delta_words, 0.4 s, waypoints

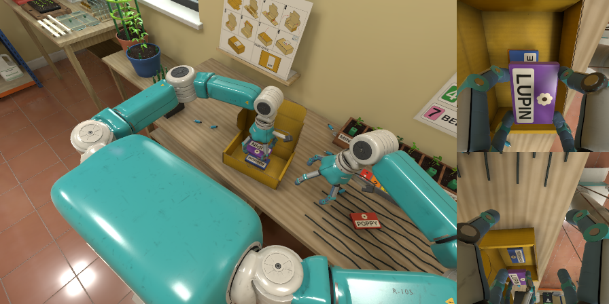R 276 568 334, -21 96 16, -97 -18 -17, 106, tips 0 -60 123, 60 0 123, 0 60 123, -60 0 123. L 126 623 500, 0 100 -1, 24 -1 -97, 75, tips 0 46 123, 42 0 123, 0 -43 123, -45 0 123. Base. Camera 733, 2 79 61, 100 -3 0

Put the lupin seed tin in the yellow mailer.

R right 0i500500500m500501500r500500500 L right 3 down 12 away 6 tipaway 0 close 15t500487498i480500496m498521496r522500496
